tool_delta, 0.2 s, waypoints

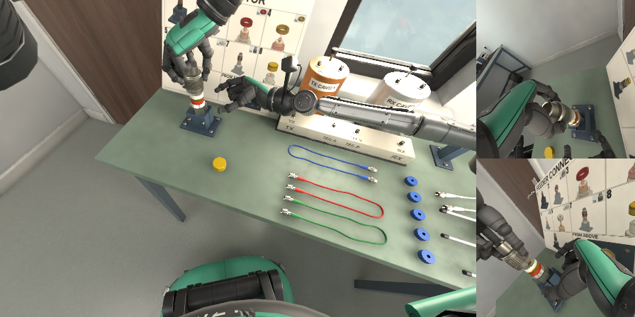R -33 328 400, -92 35 -15, -16 0 99, 44, tips 15 6 125, 15 87 126, 6 43 74, -10 40 66, -21 39 59. L -97 257 389, 0 100 0, 98 0 17, 37, tips 15 -20 124, 23 -70 125, 6 -72 125, -10 -43 56, -22 -42 50. Base. Camera 420, 4 84 54, 100 -4 0

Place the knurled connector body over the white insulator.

R505501535500500500500t500501500i500500500m500500500r500500500l500500500 L504500529501500501486t503471492i498514497m499514495r500500501l501501501 B500501500
